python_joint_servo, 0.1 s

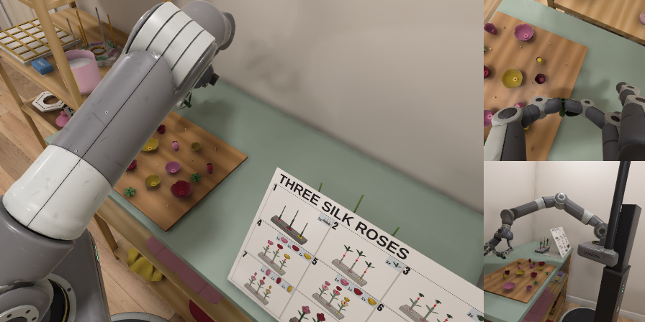R joints -22 57 38 71 -24 66 -16, 478 560 118, -28 33 -90, 70 71 4, 4, tips 0 -16 158, 30 101 174, 0 11 160, -30 106 171. Torso joints 766. Camera 268 -271 764, 31 60 -74, 91 -42 3
arm.servo_j([-0.390, 1.001, 0.661, 1.232, -0.426, 1.156, -0.277])
arm.gripper.move(0.004)
arm.move_thumb(0.000, -0.016, 0.158)
arm.move_index(0.030, 0.101, 0.174)
arm.move_middle(0.000, 0.011, 0.160)
arm.move_ring(-0.030, 0.106, 0.171)
torso.move(0.766)

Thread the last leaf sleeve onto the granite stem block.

arm.servo_j([-0.375, 1.024, 0.677, 1.240, -0.389, 1.108, -0.257])
arm.gripper.move(0.000)
arm.move_thumb(0.000, -0.013, 0.156)
arm.move_index(0.030, 0.100, 0.174)
arm.move_middle(0.000, 0.006, 0.158)
arm.move_ring(-0.030, 0.112, 0.167)
